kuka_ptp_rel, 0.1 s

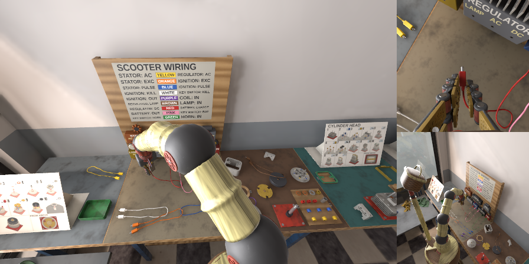R joints -26 22 25 82 -2 38 8, 653 296 115, 20 7 -98, 34 -94 0, 11. Torso joints 212. Base. Camera 60 172 863, 73 -21 -65, -27 -96 0

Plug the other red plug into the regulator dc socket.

PTP_REL {A1 0.26, A2 0.16, A3 -0.04, A4 -0.27, A5 -1.21, A6 0.34, A7 4.45}
GRIP(0.0)
